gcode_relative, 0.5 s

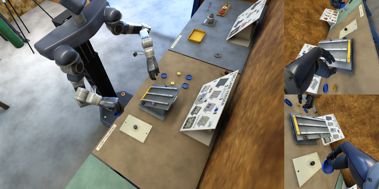R 419 -255 192, 48 -8 -87, 70 63 34, 0, tips 15 40 124, 25 50 126, 6 53 125, -10 43 56, -22 41 51. L 446 104 135, 33 -6 -94, -50 84 -22, 17, tips 15 -31 124, 24 -63 125, 6 -64 125, -10 -40 66, -21 -39 60. Base. Camera 811 -484 1008, -35 41 -84, 84 53 -10

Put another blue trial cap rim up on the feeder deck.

T1 G91 G1 X22.5 Y124.5 Z-24.9 A9.0 B-0.3 C-12.0 S0.1
T1 M100 (thumb) 0.4 3.1 -1.1
T1 M100 (index) -0.8 -1.2 -0.6
T1 M100 (middle) 0.3 -1.4 -0.9
T2 G91 G1 X24.1 Y95.6 Z-56.5 A2.0 B15.3 C9.9 S18.3
T2 M100 (thumb) 0.1 2.3 0.2
T2 M100 (index) 0.0 -0.8 0.1
T2 M100 (middle) 0.0 -0.9 0.9
T2 M100 (ring) 0.1 -0.5 0.3
T2 M100 (little) -0.3 -0.1 0.4
